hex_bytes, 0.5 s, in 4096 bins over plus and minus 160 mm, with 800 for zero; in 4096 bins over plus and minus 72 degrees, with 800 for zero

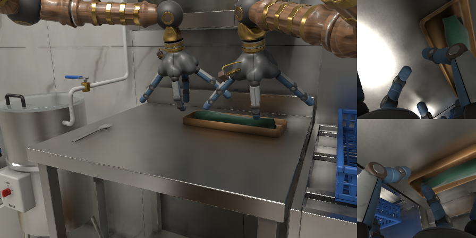R 224 217 862, 14 96 24, 23 -26 94, 36, tips 0 -28 179, 146 0 158, 0 28 179, -146 0 158. L 14 217 988, 14 96 24, 22 -26 94, 36, tips 0 28 179, 146 0 158, 0 -28 179, -146 0 157. Camera 321, -1 27 96, 100 3 0

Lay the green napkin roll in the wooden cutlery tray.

8117D37E6804808802D1080080080080080080080080080080080080080F7CD7EA800800800D02800800800800800800800800800800800800
